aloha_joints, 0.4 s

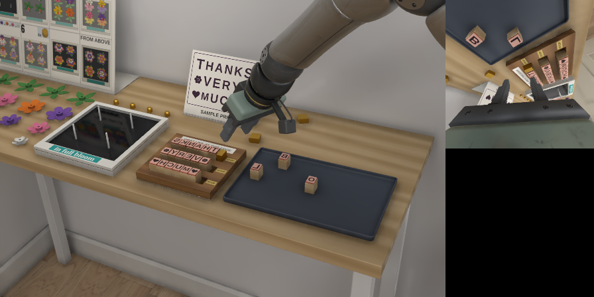R joints -4 40 -28 99 54 18 -36, 666 -190 81, 50 -17 -85, 42 91 7, 44. Torso joints 471. Base. Camera 205 720 705, 40 -74 -55, -89 -45 -4
[-0.066, 0.699, -0.486, 1.728, 0.944, 0.320, -0.620, 0.40, 0.471, 0.000, 0.000, 0.000]

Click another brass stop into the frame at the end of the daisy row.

[-0.252, 0.849, -0.801, 1.588, 0.809, 0.608, -0.119, 0.40, 0.471, 0.000, 0.000, 0.000]
